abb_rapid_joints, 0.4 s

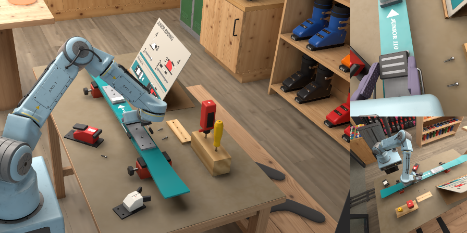R joints 133 -62 130 101 -45 -103 -108, 566 287 91, 0 77 -63, 100 0 0, 53. Torso joints 567. Base. Camera 38 -1106 1069, 37 75 -55, 91 -41 5
MoveAbsJ [132.8,-61.7,130.1,101.3,-45.2,-102.7,-108.2], vmax, fine, tool0;
g_MoveTo 53.3;
Set_torso [567.2];
Set_base [0.0,0.0,0.0];

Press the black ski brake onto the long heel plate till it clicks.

MoveAbsJ [132.2,-61.8,129.5,101.5,-45.4,-102.3,-108.5], vmax, fine, tool0;
g_MoveTo 43.7;
Set_base [0.0,0.2,0.0];
